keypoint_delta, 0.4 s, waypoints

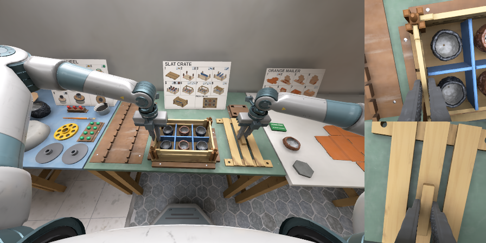R 324 556 373, 0 100 0, 100 0 -3, 19. L -128 506 333, -1 100 0, 100 1 -3, 13. Base. Head 0 49. Camera 582, 0 75 66, 100 0 0

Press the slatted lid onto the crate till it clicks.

R499464500516500499478500500 L498466499501501502501501502 B500500500 E498500
